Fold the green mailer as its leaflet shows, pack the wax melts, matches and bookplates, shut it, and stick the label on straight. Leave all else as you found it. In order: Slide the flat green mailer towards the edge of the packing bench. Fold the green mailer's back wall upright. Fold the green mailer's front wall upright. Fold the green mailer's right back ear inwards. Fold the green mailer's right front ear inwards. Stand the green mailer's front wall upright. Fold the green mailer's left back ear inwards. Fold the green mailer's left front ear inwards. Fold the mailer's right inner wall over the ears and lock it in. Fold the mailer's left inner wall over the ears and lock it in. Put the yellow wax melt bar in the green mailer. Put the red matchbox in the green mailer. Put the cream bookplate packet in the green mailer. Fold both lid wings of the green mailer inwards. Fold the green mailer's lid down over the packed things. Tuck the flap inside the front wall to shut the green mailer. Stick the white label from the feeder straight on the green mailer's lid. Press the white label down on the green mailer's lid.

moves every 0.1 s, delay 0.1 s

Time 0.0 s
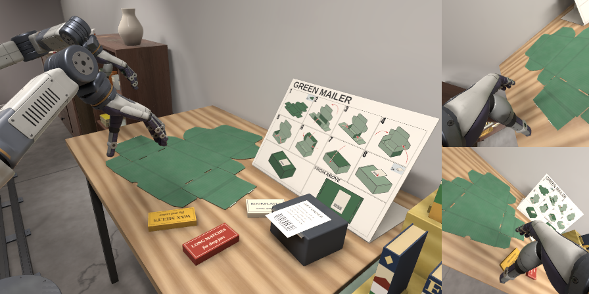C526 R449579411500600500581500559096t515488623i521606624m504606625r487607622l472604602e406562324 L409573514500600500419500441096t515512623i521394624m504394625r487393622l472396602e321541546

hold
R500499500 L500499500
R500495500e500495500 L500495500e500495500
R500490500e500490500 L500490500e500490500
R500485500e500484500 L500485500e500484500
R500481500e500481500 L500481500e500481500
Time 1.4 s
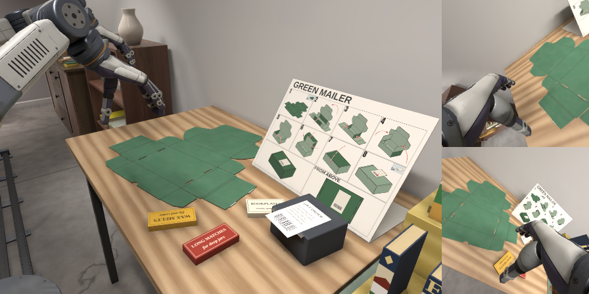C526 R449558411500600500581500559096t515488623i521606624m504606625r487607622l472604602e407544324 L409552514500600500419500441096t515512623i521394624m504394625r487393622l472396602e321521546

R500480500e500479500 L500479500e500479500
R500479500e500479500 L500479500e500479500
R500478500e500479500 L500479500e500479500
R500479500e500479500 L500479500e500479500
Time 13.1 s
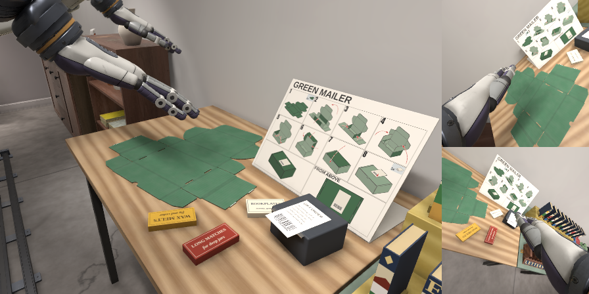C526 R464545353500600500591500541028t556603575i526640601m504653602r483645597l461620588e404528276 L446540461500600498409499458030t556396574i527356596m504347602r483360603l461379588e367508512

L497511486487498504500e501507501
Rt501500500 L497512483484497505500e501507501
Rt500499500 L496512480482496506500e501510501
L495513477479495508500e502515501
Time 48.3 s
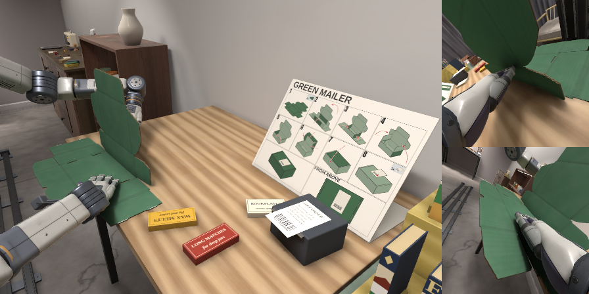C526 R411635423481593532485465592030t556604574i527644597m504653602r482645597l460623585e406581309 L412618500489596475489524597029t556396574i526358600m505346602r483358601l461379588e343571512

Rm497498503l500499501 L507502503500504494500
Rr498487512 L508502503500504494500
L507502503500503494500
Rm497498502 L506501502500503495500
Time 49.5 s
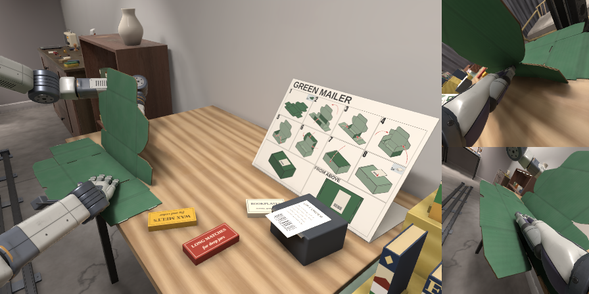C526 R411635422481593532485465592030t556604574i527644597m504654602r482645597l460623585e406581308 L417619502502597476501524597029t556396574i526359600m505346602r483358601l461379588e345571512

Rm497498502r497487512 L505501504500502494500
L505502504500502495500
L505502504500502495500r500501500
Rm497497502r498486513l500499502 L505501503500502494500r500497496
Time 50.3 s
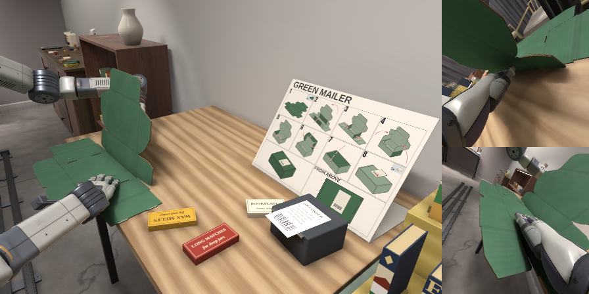C526 R411635423481593532485465593030t556604574i527644597m504653601r482645597l460623585e406581308 L420619504517596476511522597029t556396574i526359600m505346602r483358602l461381590e345571512

Rm497497503r497486513 L504501502500502497500
Rm497498503l499499500 L503501501500501498500
L502501501
Rm498497503
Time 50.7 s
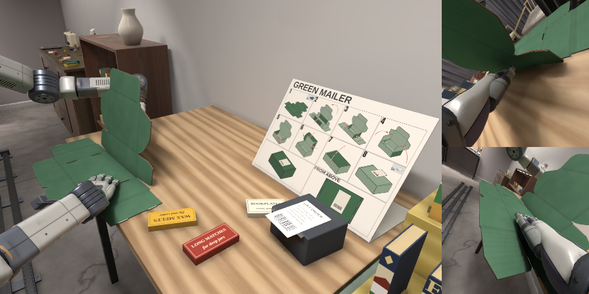C526 R411635423482593532485465592030t556604574i527644597m504653602r482645597l460622586e406581309 L422619505521595476515521597029t556396574i526359600m505346602r483358601l461380589e345570512

Rl500498502
Rm498497503l500500501
Rr497486513
Rm498497504l500499502 L499501498500499504500
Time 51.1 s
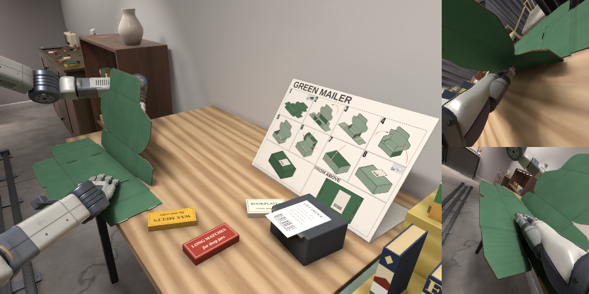C526 R411635423481593532485465592029t556604574i527644597m504653602r482645597l460623585e406581309 L422619505522595476515521597029t556396574i526359600m505346602r483358601l461380588e345571512

Rm498496505l500499501 L495500493500496511500
Rm498497504l500498501 L492499488499493517500
Rl500498501 L490500487499492519500
Rl500499501 L490500487499491519500e497500502
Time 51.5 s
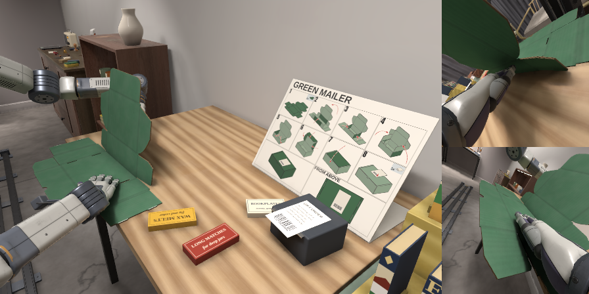C526 R411635423481593532485465592030t556604574i527644597m504653602r482645597l460623585e406581308 L419619503511597476507523597029t556396574i526359600m505346602r483358601l461379588e345571512

Rl500498502 L489499487499491519500i501498497
L488499488499490518500t499499500i501497496r500501500
Rm497497503r497485513l500498502 L487499488500490517500r499497496
Rl500498502 L487500488500489517500t500499500i501497496
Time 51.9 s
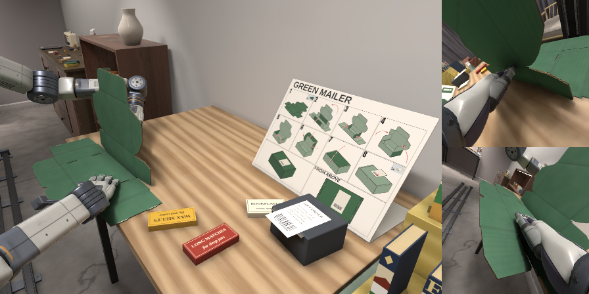C526 R411635423481593533485465592030t556604574i527644597m504653602r482645597l460622585e406581308 L414618497489596475488524596028t555396575i526359601m505346602r483359602l461379588e343571512

L487500488499489516500
Rr497486512l500498503 L486501488499489515500t501500500i501497495r500496495
L486501488499489514500t499500500i501497496
Rr497486513 L486502488499488513500t500499500i500497495
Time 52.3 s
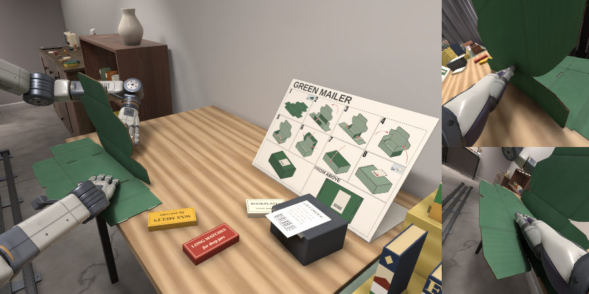C526 R411635423481593533485465592029t556604574i527644597m504653602r482644598l460622585e406581309 L407618492472592472469519593029t556396574i526359601m505346602r482358601l461379588e339574513

Rm498498502r497485513l499499501 L486503488499488511500i500496494
L485504488500489507500i500496494r500501500
Rr497486513l499500500 L485506489502489503500t501500500i501496493r500497496
L486507490504490499500i501496493
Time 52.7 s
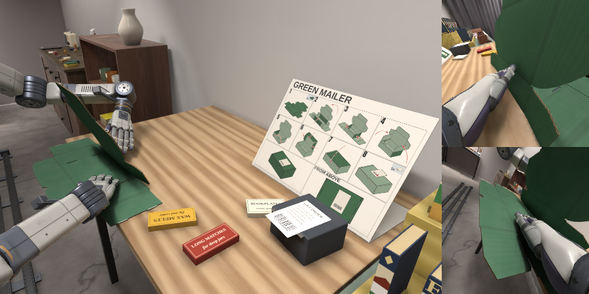C526 R411635423481593533485465592029t556604574i527644597m504653602r482644598l460622586e406581308 L400618487464586465452514586028t556396574i526359600m505346602r483359602l460379588e330576514

L488508492506492494500i501497493
Rr497486513l500499501 L491509495508496490500t498500500i500497493
L494509498509499488500i500498494
L497508500508500490500i501499496
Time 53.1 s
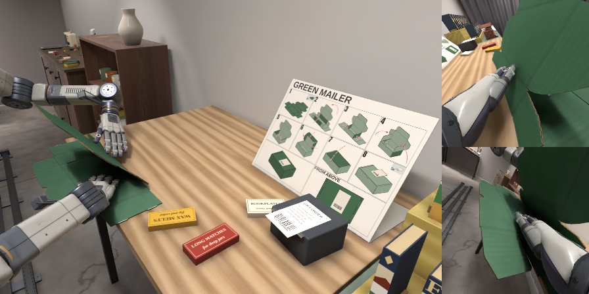C526 R411635423481593532486465592030t556604574i527644597m504653602r482645597l460623585e406581308 L396621484474591468443512581030t556396574i527355594m505346602r483358601l460379588e317577516

L499506500505501493500t501500501m500503503l500501500
L500504501503501496500t503501501i500501502m500503503
L500503501t502501501i500502505m500502502l500501500
Lt500501501i500502505m500500499l499496495
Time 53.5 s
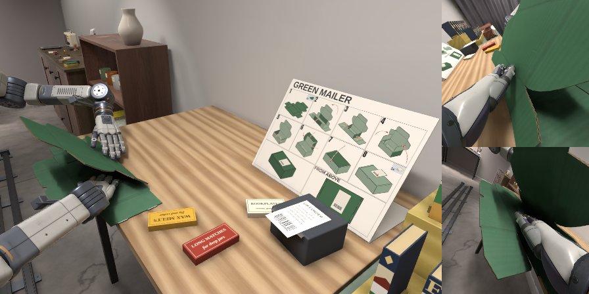C526 R411635423481593532485465593030t556604574i527644597m504653602r482645597l460623585e406581308 L395623484484596475444512582030t555396574i527354590m505347602r483358601l461381590e312577516

Lt501501501
Li500502504
Lt500500501
Lt501501501
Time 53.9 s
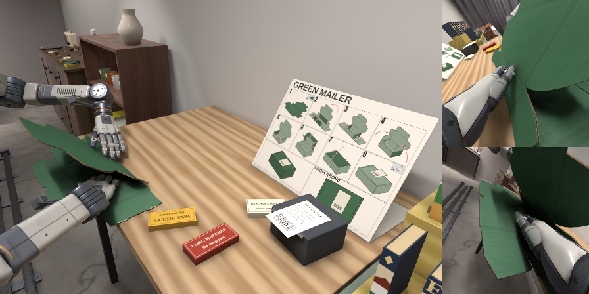C526 R411635423481593532485465592030t556604574i527644597m504653602r482645597l460623585e406581308 L395623484485596475444513582030t555396574i527354593m505347601r483358601l461380589e311577516

Li500504505m500500501
Li500505506
Li500505507
Rr497485514 Li500506507r500501500
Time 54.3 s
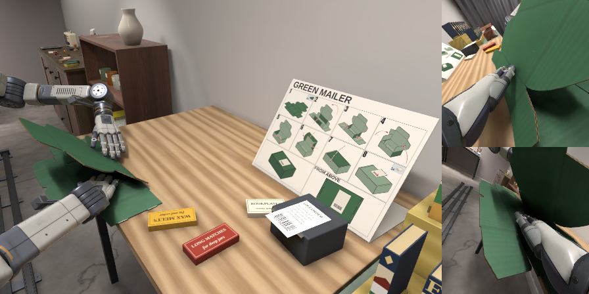C526 R411635423481593532485465592030t556604574i527644597m504653602r482645597l460623585e406581308 L395623484485596475444513582031t555396575i527354594m505346602r483358601l461380588e311577516

Lt501500500i500505506r499497496
Li500506507
hold
Li500506507
Lt500500499
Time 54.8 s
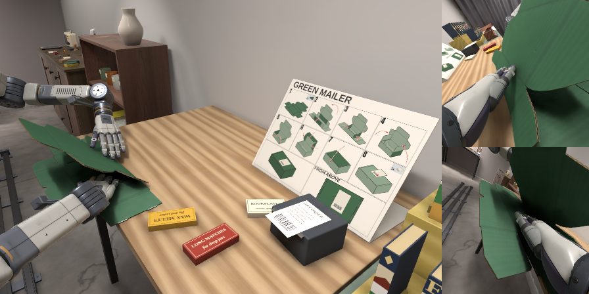C526 R411635423481593532485465592030t556604574i527644597m504653602r482645597l460623585e406581308 L395623484485596475444513582031t556397575i527355595m505347602r483358601l460379588e311577516

Lr500497496
Lt499500500
Rl500498501
Rm498497503 Li500506506
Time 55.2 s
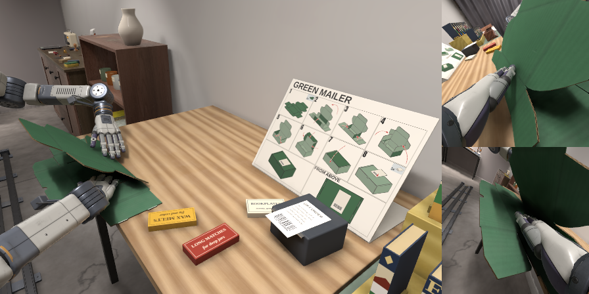C526 R411635423481593532485465592030t556604574i527644597m504653602r482645597l460623585e406581308 L395623484485596475444513582031t556396574i527355596m505347602r483358601l460379588e311577516

hold
Rl500500501 Li500507506
Rl500501500
Rm498497504l500500501 Li501507507
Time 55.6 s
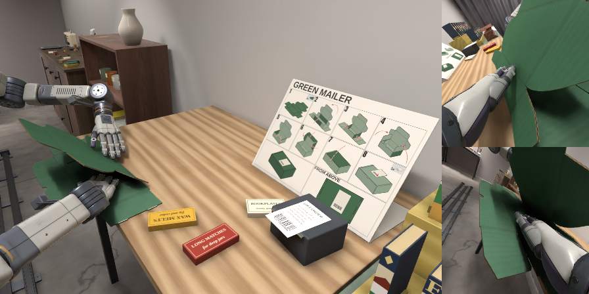C526 R411635423481593532485465592030t556604574i527644597m504653602r482645597l460623585e406581309 L395623484485596475444513582030t555396575i527356595m505347602r483358601l460379588e311577516

Rl500498502
hold
hold
Rm499498503
hold
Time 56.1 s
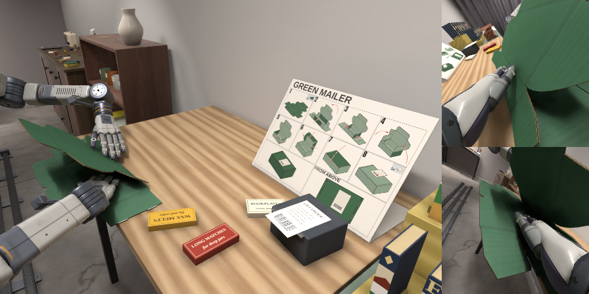C526 R411635423481593532485465592030t556604574i527644597m504653602r482645598l460622585e406581308 L395623484485596475444513582030t555396575i527356595m505347602r483358601l460379588e311577516

Rm498499502
Rm498498502 Li501507508l500501500
Rm498498503
Rm498498502r497485513 Ll500498497
Rm498499501 Li500507508
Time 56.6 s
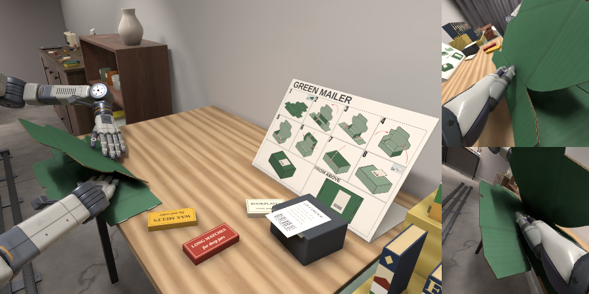C526 R411635423481593533485465592029t556604574i527644597m504653603r482645598l460622585e406581308 L395623484485596475444513582030t555396575i527356596m505347602r483358601l461381590e311577516

Rm498500500l500499502
Rm498499501 Li500507508
hold
Rl500497503 Li500508508
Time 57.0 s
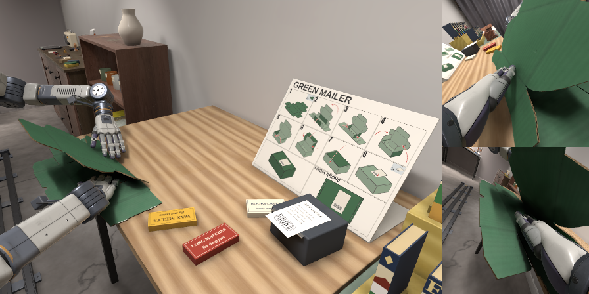C526 R411635423481593532485465592030t556604574i527644597m504654602r482645597l460623585e406581308 L395622484485596475444513582030t555396575i527356596m505347602r483358601l461380589e311577516

Rm499499500 Li500507508
hold
Rm499497502r496486513l500499500 Li500507508
Li500507507
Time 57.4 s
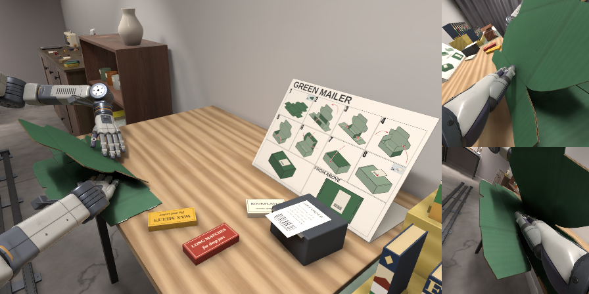C526 R411635423482593532485465592030t556604574i527644597m504654601r483645598l460622586e406581309 L395622484485596474444513582030t555396575i527356597m505347602r483358601l461380589e311577516

Rm499496503 Li500507508
Rl500498502
Rm499497503 Li501506506
Li500508508
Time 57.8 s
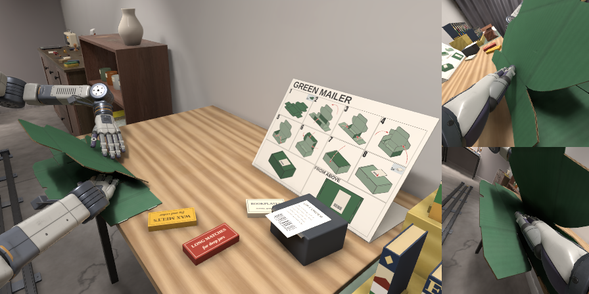C526 R411635423482593532485465593029t556604574i527644597m504653601r482645597l460623585e406581309 L395622484486596474444513582030t555396575i527356597m505347602r483358601l461380588e311577516

Li500507507
Rm499497504 Li500506506
hold
Rm499496505 Li501505504
Li501505504
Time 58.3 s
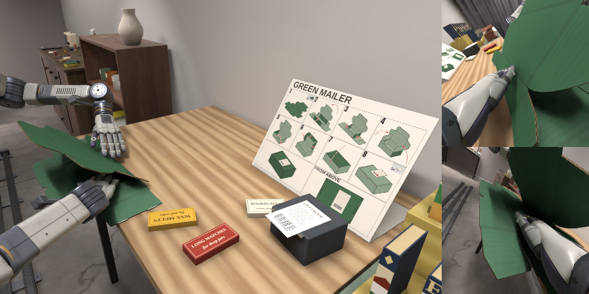C526 R411635423482593532485465593029t556604574i527644597m504653602r482645597l460622585e406581309 L395622484486596474444514582029t555396575i527358599m505347602r483358601l461379588e311577516

Rr496485513 L499505501501501502500i501504503
Rl499498502 L501502501498501507500i501503501
L503498501494501513500i501502500r500501500
Rl499499503 L506495502493502515500i501501500r500497496
Rm499497504 L508494504493503513500i500502500
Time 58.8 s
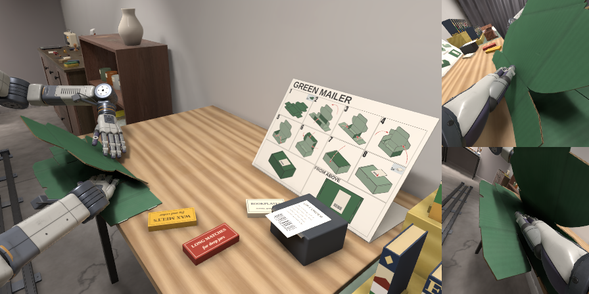C526 R411635423482593532485465592029t556604574i527644597m504653602r482644598l460622585e406581309 L395621484476592468443513581029t555396575i527358598m505347602r483360603l461379588e314577516

Rl500499502 L510494507495505509500i500500499
Rl500500501 L510496508496506505500
Rm499498503l500501499 L510497509497507502500i501498497
L510498509498507500500i501501501
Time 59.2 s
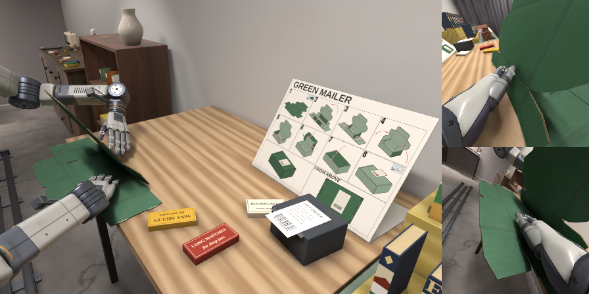C526 R411635423482593532485465592029t556604574i527644597m504653602r482644598l460623586e406581308 L398619486464586464447513584029t555396575i526357596m505347602r483358601l461379588e325577515

Rm499498502r496486513l499500500 L510498507499507499500i502498498
Rm499498502 L509499506500507497500i501502503
Rl500499501 L508500506500506496500
L508500506500505495500i501502504
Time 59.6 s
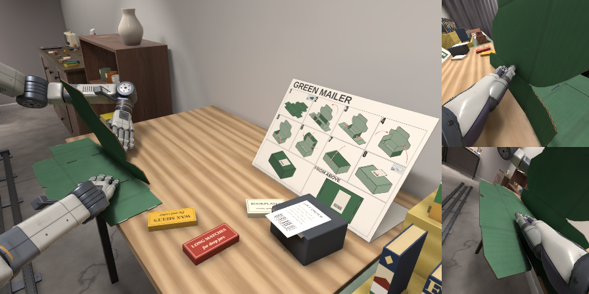C526 R411635423481593532485465592030t556604574i527644597m504654602r482645597l460623585e406581308 L402618489463587466456515588030t555396575i527357596m505347602r483358601l461379588e333576513

Rl500499500 L508501505501505495500i501499500
Rl500500499 L508501504501505494500i501500501
Rl500499500 L508501504501505494500i501502502
Rm499498502l500499501 L508500505500505495500l500501500
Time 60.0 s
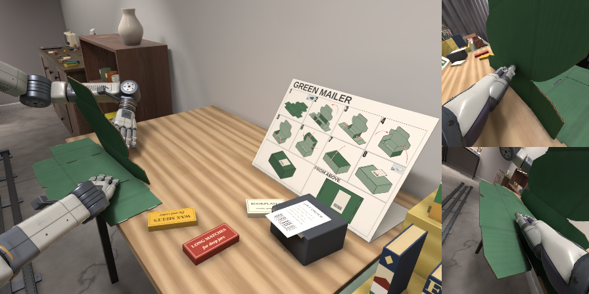C526 R411635423481593532485465592030t556604574i527644597m504654602r482645597l460623584e406581308 L405618491468589469463518591030t555396575i527357597m505347602r483358601l461379588e336575513

Rl500500501 L508501505500505495500
Rm500498502r497485514 L507501505501504495500i500501502
Rl500499502 L507501505501504495500l499496495
Rm500497503l500499501 L507501504501505494500i500500501
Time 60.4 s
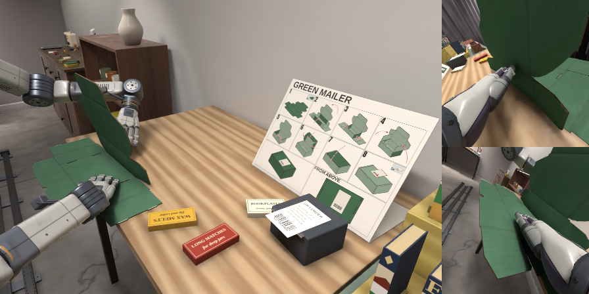C526 R411635423481593532486465593030t556604574i527644597m504654601r482645597l460624584e406581308 L407618493472592472470519593029t555396575i527358599m505347602r483358601l461382591e339574512

L507501504500505494500
L507502504500504494500i500501501
Rr496485514l500499501 L507501504500504494500i500498497r500501500
Rm499498503l500498501 L507501504500504494500i500499498r499497496
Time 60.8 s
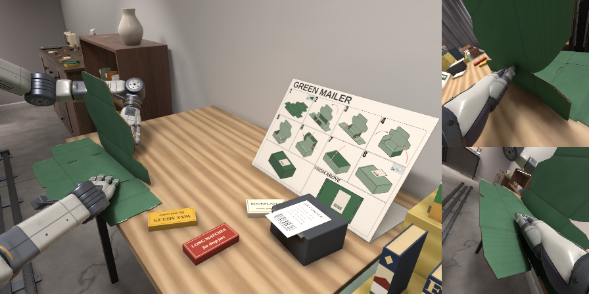C526 R411635423481593532486465593030t556604574i527644597m505653602r483645597l460623585e406581308 L410618494479594474478521595029t555396575i527359600m505347602r483358601l461380588e341573512

L507501504500504494500i500498497
Rl500499501 L507502504500504494500
Rl500500501 L506502504500504494500
Rm499497503 L506502504500503494500r500497496
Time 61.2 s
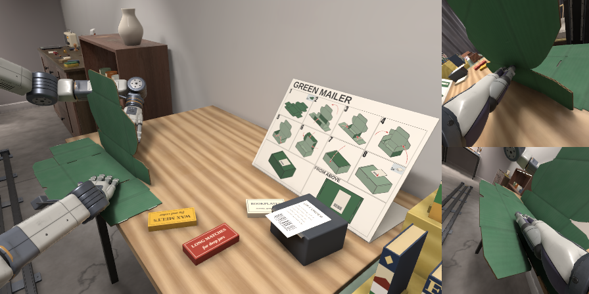C526 R411635423481593532486465592030t556604574i527644597m505654602r483645597l460623584e406581308 L413618496485596475485523596030t555396575i526357597m505347602r482358601l461379588e343573511

Rr496485513l500498502 L506502504500503494500
L507501504500504494500
L507501504500504494500
Rl500498502 L507501504500504494500
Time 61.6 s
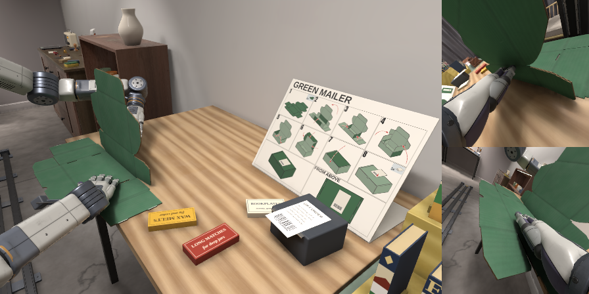C526 R411635423481593532486465592030t556604574i527644597m504653602r483645598l460622585e406581308 L415619497492597475492524597030t555396575i526357597m505347602r483358601l461379588e344572511

Rm499498502l500499502 L507502504500504494500
L506502504500504494500
L504502503500502496500
hold
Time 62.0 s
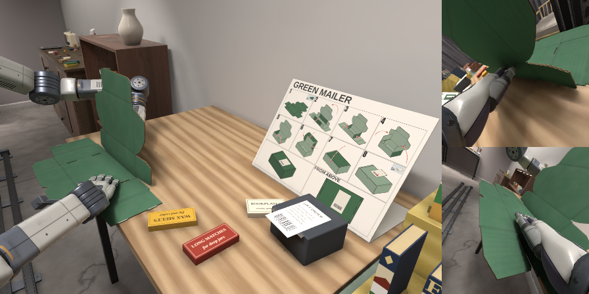C526 R411635423481593532486465592030t556604574i527644597m504653602r483645597l460623585e406581308 L418619499499597476499524597030t555396575i526357597m505347602r483358601l461379588e346571511

hold
Rr495485513 L501501500
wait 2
Rr495486513
hold
L502501500i501500500
Rm499498503l499498501
hold
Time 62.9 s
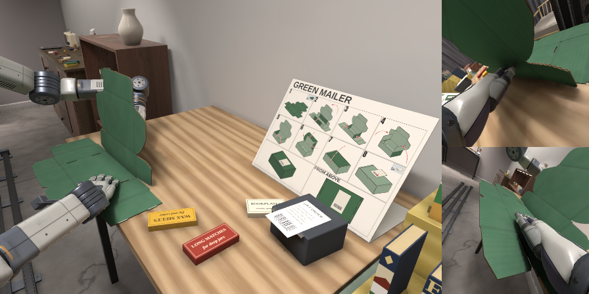C526 R411635423482593532486465592030t556604574i527644597m504653602r482645597l460623585e406581308 L418619499500597476499524597030t555396575i527357597m505347602r483358601l461379588e346571511

Rl500499500
Rm499499502l500499501 Ll500501500
R501503498m499499501l500498502 L495501508500498500500
R501493498m499498502l500498502 L485500523500495500500l499498497e481496513
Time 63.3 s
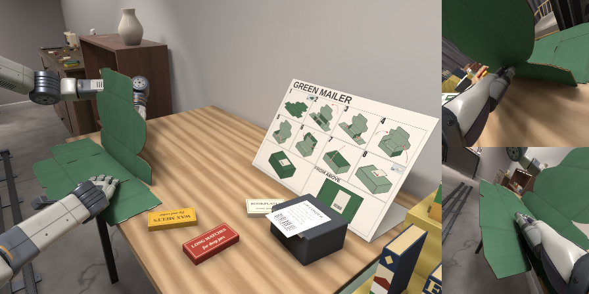C526 R411635423481593532485465592030t556604574i527644597m504654602r482645597l460623585e406581308 L418619499500597476499524597030t555396575i527357597m505347602r483358601l461380589e346571511

R502486499493499501500r496486513l500499501 L475499536500492500500l499496495
R503484502493496499500m501501498r498488510l500501500 L472498540500491500500
R505486505493492496500m501504496r499493505 L471497538500491500500
R507488507493488494500r499498502l500501499 L471497537500490500500
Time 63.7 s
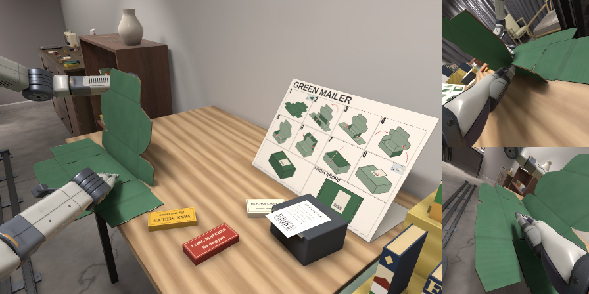C526 R412629423481595526482470594028t556604574i527644597m504649607r478633609l460622586e409579309 L408619512503597476489524596030t555396575i527357597m505347602r483358601l461380589e337570516

R508490509492485493500r502506496 L468497535500489500500
R508491511492484492500m500503496r504511490 L464497533501488500500
R507492511493484492500r504511489 L460496530501488501500
R507492510494485492500 L457496527501487501500
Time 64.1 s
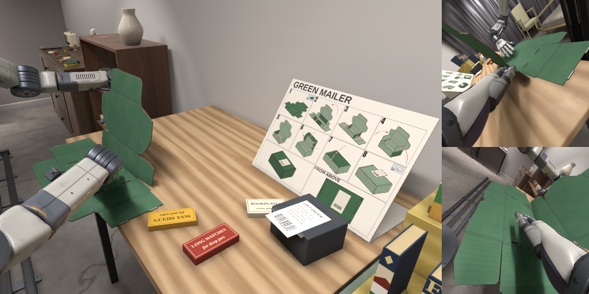C526 R415625426487598513460483590029t556604574i527644597m504652604r481639604l460622585e417577318 L395617526506597477474523594030t555396575i527357597m505347602r483358601l461380588e322568521

R507492509493484492500r501504496 L456496522501485501500
R507492509493484492500 L456496515502485501500e441480507
R507491510493484492500 L457496506503485501500
R507492510493485492500 L458497496503485502500
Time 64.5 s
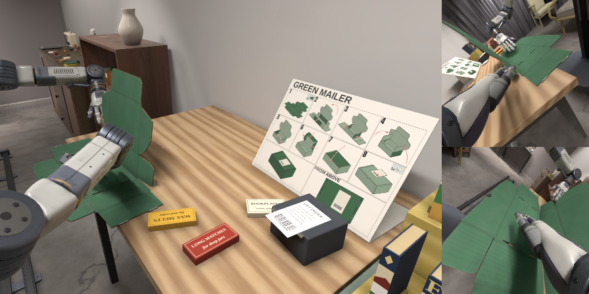C526 R418622429497600502440496580029t556604574i527644597m504652605r482645597l460623585e424573329 L378615534509598481455521587030t555396575i527357597m505347602r483358601l461379588e301563525

R506493508495488494500 L462497485502486502500e447444506
L467498476502487502500e461419510
L470499469502488502500e484401512
R500501499500500500500 L471500464502488503500e504402508
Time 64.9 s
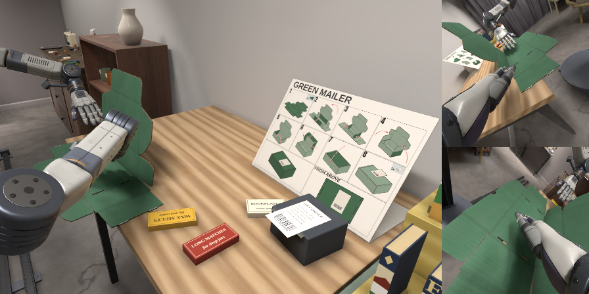C526 R420620432504600496430505571029t556604574i527644597m504652605r482645597l460623585e428570338 L363614528510599487439516577030t555396575i527357597m505347602r483358601l461379588e280541527

L469500466503487503500e508421500
L467502465503486504500e500444493
L465501465504485503500e485465487
R500499500 L468500466503487503500e478479486
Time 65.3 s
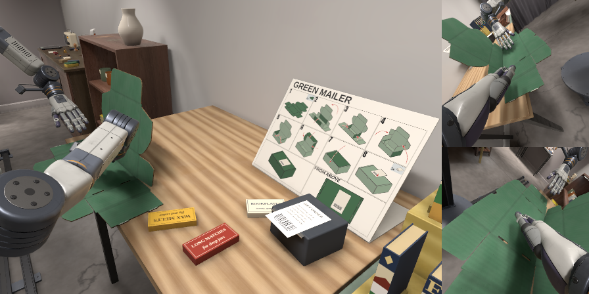C526 R420620432504600496430505571029t556604574i527644597m504652605r482645597l460623585e427570338 L351614513506600492425510565030t555396575i527357597m505347602r483358601l461379588e281508528

L473499469502489502500e478487487
L480500477501492502500e486491491
L487500485501494501500e490493493
L493501493e495497496
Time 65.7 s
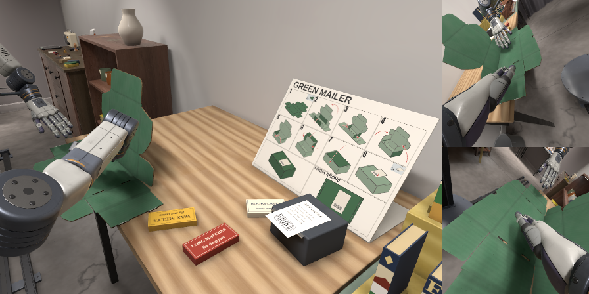C526 R420620432504600497430505571029t556604574i527644597m504652605r482645597l460623585e428570338 L341614502505600497416506554030t555396575i527357597m505347602r483358601l461379588e273501523

Le498499498
hold
L500500500
Ll500501500
hold
